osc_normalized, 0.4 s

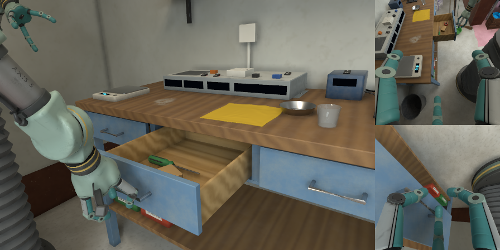R 242 -586 34, 42 16 -90, -46 89 -6, 43, tips 0 -30 146, 26 15 146, -23 17 146. L 441 74 441, 10 -75 -65, -91 -33 25, 142, tips 0 82 147, 71 -41 147, -71 -41 147. Camera -46 -1042 380, 74 59 -32, 61 -79 -6

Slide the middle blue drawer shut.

[0.417, 0.001, 0.001, 0.015, -0.001, 0.001, 0.36, 0.000, 0.000, 0.000, 0.000, 0.000, 0.000, -0.012, -0.007, -0.004, 0.000, 0.000, 0.000, 0.000, 0.000, 0.000, -1.00, 0.000, 0.000, 0.000, 0.000, 0.000, 0.000, 0.000, 0.000, 0.000]
